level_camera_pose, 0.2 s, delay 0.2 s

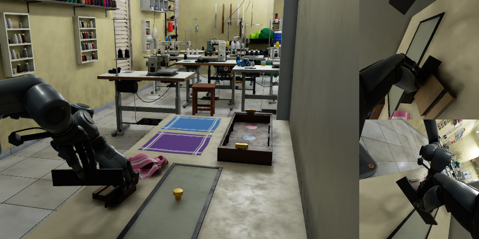R -245 344 785, 29 96 5, -18 1 98, 0, tips 17 37 123, 24 55 125, 6 53 124, -13 48 121. L -184 465 944, 18 95 25, -82 0 57, 3, tips 16 -40 122, 25 -65 125, 6 -55 125, -13 -54 121. Base. Camera 501, 0 26 97, 100 1 0
R439586446529596505482501598000t500500500i500500500m500500500r500500500 L454616486518595525418500557003t500500500i500500500m500500500r500500500 B500500500

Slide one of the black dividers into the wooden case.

Rt505535482i498474486m500496498r501492496 L454611486517595526418499557000t505469483i498523491m500512494r501506497
